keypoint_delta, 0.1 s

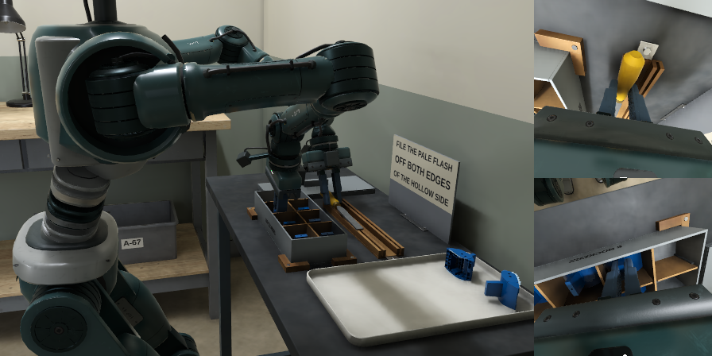R 31 411 1044, -6 98 20, -25 -21 94, 7. L 163 418 1162, 15 93 -35, 97 -6 25, 18. Base. Camera 451, 0 30 95, 100 -1 0

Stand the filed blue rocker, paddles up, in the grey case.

R501501501498499505501502492 L500505499482501497518499507 B500500500
